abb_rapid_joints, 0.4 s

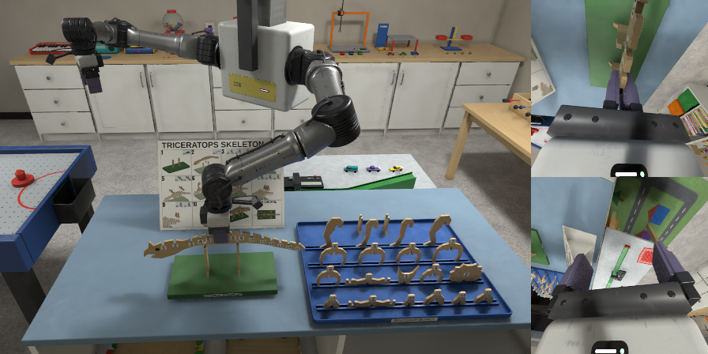R joints 106 68 -90 108 -80 102 -116, 463 -388 420, 0 0 -100, -40 -91 0, 94. L joints 89 39 -113 85 91 -67 -6, 581 253 156, 0 0 -100, 79 62 0, 6. Torso joints 454. Base. Camera 1126 765 813, -70 -47 -53, -56 83 0
T_ROB_R: MoveAbsJ [105.6,68.3,-89.6,107.6,-79.8,102.2,-115.7], vmax, fine, tool0;
T_ROB_R: g_MoveTo 94.0;
T_ROB_L: MoveAbsJ [89.2,38.7,-112.6,85.0,91.2,-67.0,-5.6], vmax, fine, tool0;
T_ROB_L: g_MoveTo 5.9;
Set_torso [454.3];
Set_base [0.0,0.0,0.0];

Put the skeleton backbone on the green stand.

T_ROB_L: MoveAbsJ [88.2,38.7,-112.4,84.4,91.1,-66.1,-6.0], vmax, fine, tool0;
T_ROB_L: g_MoveTo 0.0;
Set_base [0.0,-0.1,0.0];
